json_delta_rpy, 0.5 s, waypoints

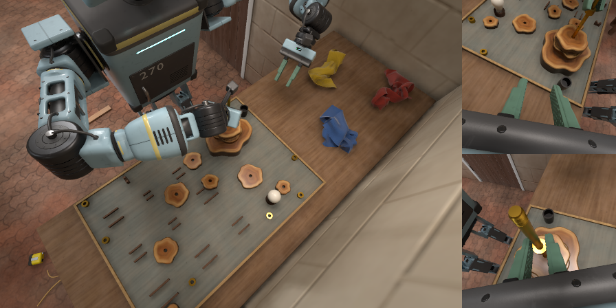R 391 57 203, -36 60 -71, 86 51 0, 20. L 416 291 203, 19 -68 -71, -96 -27 0, 36. Base. Camera 706 -228 794, -29 29 -91, 64 76 4

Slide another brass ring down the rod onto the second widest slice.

{"right": {"position": {"x": 0.4, "y": -1.3, "z": -77.8}, "rotation": {"roll": 0.0, "pitch": -0.1, "yaw": 0.0}, "grip": 0.00}, "left": {"position": {"x": 0.0, "y": 0.0, "z": 0.2}}, "base": {"forward": 0.1, "left": 0.0, "turn_left": 0.0}}
